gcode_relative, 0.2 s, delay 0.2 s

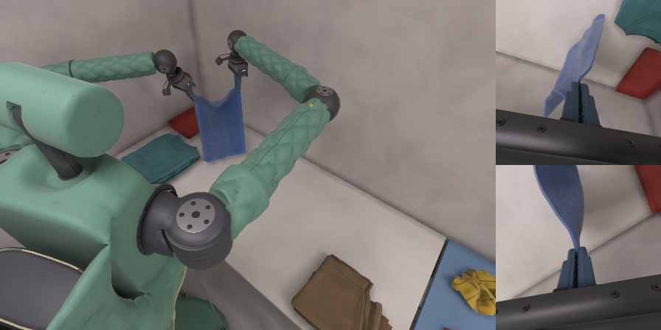R 915 -45 450, -1 3 -100, 71 70 2, 3. L 758 109 454, 30 -29 -91, 43 89 -14, 2. Base. Camera -163 -420 1124, 65 20 -73, 29 -96 0

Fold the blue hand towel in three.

T1 G91 G1 X0.2 Y-0.8 Z-0.2 A0.0 B0.0 C0.0 S4.8
T2 G91 G1 X0.1 Y-0.3 Z0.0 A0.0 B0.0 C0.0 S0.0
